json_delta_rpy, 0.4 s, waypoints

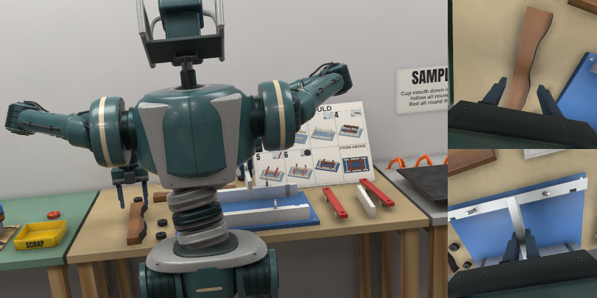R 329 -141 1026, 0 0 -100, 1 -100 0, 13. L 314 224 973, -1 0 -100, 9 -100 0, 63. Base. Camera -1257 -45 1550, 96 -2 -26, -4 -99 -9

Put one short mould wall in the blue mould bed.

{"right": {"position": {"x": -16.3, "y": 165.3, "z": -8.1}, "rotation": {"roll": 0.4, "pitch": -0.1, "yaw": -0.1}, "grip": 0.00}, "left": {"position": {"x": -0.2, "y": -0.6, "z": 0.1}, "rotation": {"roll": 0.1, "pitch": -0.1, "yaw": -0.3}}, "base": {"forward": -0.1, "left": 0.0, "turn_left": 0.0}}
